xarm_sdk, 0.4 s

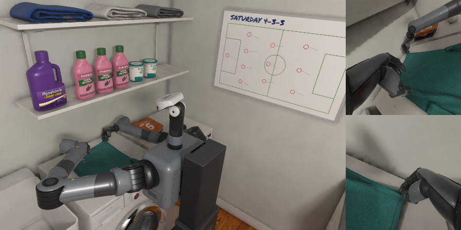R 801 -142 37, 10 34 -94, 99 1 11, 0, tips 15 53 118, 24 53 123, 6 58 126, -13 50 121. L 575 144 159, 10 -20 -97, -70 69 -22, 45, tips 17 -16 124, 26 -77 124, 6 -78 124, -15 -77 121. Base. Camera -490 715 1013, 55 -70 -45, -77 -64 6
right.set_servo_cartesian([801.0, -142.5, 36.8, 173.4, -19.7, 92.9])
right.set_gripper_position(0)
right.move_thumb(14.9, 53.1, 117.7)
right.move_index(24.0, 52.8, 123.5)
right.move_middle(5.6, 58.0, 126.3)
right.move_ring(-12.8, 50.1, 121.2)
left.set_servo_cartesian([575.0, 143.6, 158.8, -167.5, -4.3, -135.5])
left.set_gripper_position(396)
left.move_thumb(16.8, -16.1, 123.7)
left.move_index(26.3, -77.0, 124.3)
left.move_middle(5.6, -77.6, 124.5)
left.move_ring(-15.3, -77.3, 120.9)
base.move(0.0, 0.0, 0.0)

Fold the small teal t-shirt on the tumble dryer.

right.set_servo_cartesian([800.2, -141.8, 35.8, 173.4, -19.9, 92.9])
right.move_thumb(21.2, 71.8, 106.3)
right.move_index(23.1, 35.5, 114.9)
right.move_middle(5.6, 44.4, 119.2)
right.move_ring(-12.9, 50.1, 121.3)
left.set_servo_cartesian([575.2, 143.3, 158.8, -167.5, -4.3, -135.5])
left.set_gripper_position(399)
left.move_thumb(16.8, -15.8, 123.7)
left.move_index(26.7, -77.0, 124.3)
left.move_middle(5.6, -78.1, 124.4)
left.move_ring(-15.8, -77.3, 120.9)
base.move(0.1, 0.0, 0.0)
